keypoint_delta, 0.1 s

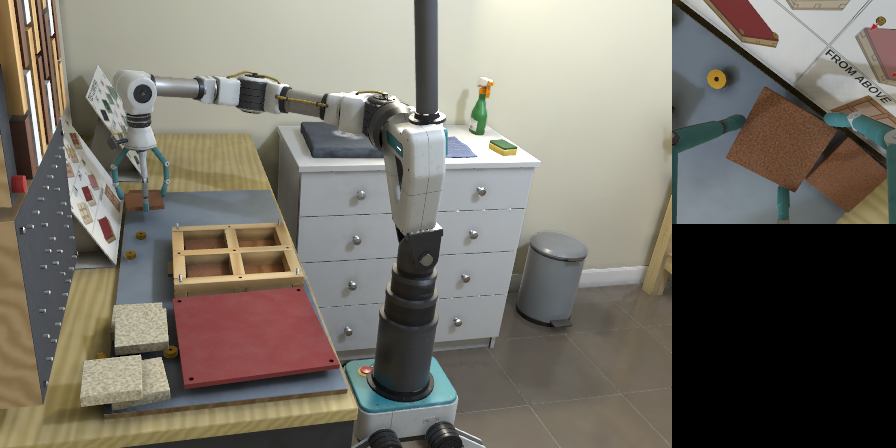R -463 712 1587, 0 100 0, -35 0 94, 105, tips 0 -57 200, 52 29 199, -52 29 199. Base. Camera 784, 3 43 90, 100 -7 0

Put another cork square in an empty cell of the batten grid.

R538467470494499514508499487t500505500i486497500m514497500 B500500500
